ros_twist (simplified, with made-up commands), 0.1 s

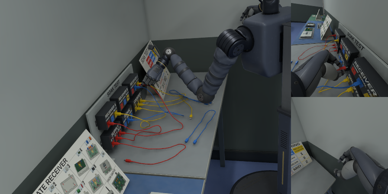R 535 -277 382, 41 52 -75, 89 -40 21, 13, tips 15 27 124, 15 66 126, 6 44 74, -10 40 66, -22 39 59. L 495 500 217, 48 48 -74, 70 -71 0, 1, tips 17 -35 125, 16 -57 126, 7 -45 62, -10 -43 55, -22 -42 51. Base. Camera -1081 1211 953, 82 -37 -43, -47 -87 -15

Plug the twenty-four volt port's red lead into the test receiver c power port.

right_twist: {linear: {x: 0.000, y: 0.000, z: 0.000}, angular: {x: 0.00, y: 0.00, z: 0.00}}
right_gripper: {position: 0.013}
right_thumb: {thumb_x: 0.000, thumb_y: 0.000, thumb_z: 0.000}
right_index: {index_x: 0.000, index_y: 0.000, index_z: 0.000}
right_middle: {middle_x: 0.000, middle_y: 0.000, middle_z: 0.000}
right_ring: {ring_x: 0.000, ring_y: 0.000, ring_z: 0.000}
right_little: {little_x: 0.000, little_y: 0.000, little_z: 0.000}
left_twist: {linear: {x: 0.046, y: 0.026, z: -0.088}, angular: {x: -0.01, y: -0.01, z: 0.09}}
left_gripper: {position: 0.000}
left_thumb: {thumb_x: 0.000, thumb_y: 0.000, thumb_z: 0.000}
left_index: {index_x: 0.000, index_y: 0.000, index_z: 0.000}
left_middle: {middle_x: 0.000, middle_y: 0.000, middle_z: 0.000}
left_ring: {ring_x: 0.000, ring_y: 0.000, ring_z: 0.000}
left_little: {little_x: 0.000, little_y: 0.000, little_z: 0.000}
cmd_vel: {linear: {x: 0.000, y: 0.000}, angular: {z: 0.00}}
